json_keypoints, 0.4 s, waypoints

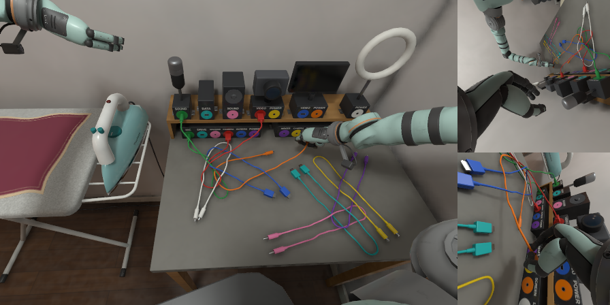R 462 -424 78, 33 -22 -92, 66 75 5, 0, tips 15 29 90, 16 44 92, 5 36 57. L 636 45 381, 53 -66 -53, 78 63 0, 20, tips 13 -23 105, 18 -55 105, 4 -56 105. Base. Head -19 46. Camera 120 -28 607, 57 -22 -79, -32 -95 3
{"right": {"points": [422.7, -396.7, 188.5, 455.5, -431.0, 77.8, 468.7, -416.1, 78.9], "thumb": [14.7, 28.9, 90.3], "index": [16.2, 43.9, 91.6], "middle": [5.4, 36.5, 56.6]}, "left": {"points": [572.6, 124.5, 444.7, 651.9, 58.0, 380.6, 620.7, 32.9, 380.6], "thumb": [12.9, -23.0, 104.7], "index": [17.7, -55.5, 105.3], "middle": [3.6, -55.8, 105.4]}, "base": [0.0, 0.0, 0.000], "head": [-0.332, 0.811]}

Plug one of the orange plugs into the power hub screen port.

{"right": {"points": [421.3, -468.8, 190.0, 456.8, -495.6, 78.1, 466.3, -478.0, 78.7], "thumb": [15.4, 32.6, 88.6], "index": [16.4, 39.9, 89.6], "middle": [5.4, 37.5, 55.6]}, "left": {"points": [572.9, 124.9, 444.3, 652.5, 58.8, 380.3, 621.7, 33.8, 380.3], "thumb": [12.8, -22.7, 104.8], "index": [17.7, -55.5, 105.5]}, "base": [0.3, -1.0, 0.000]}
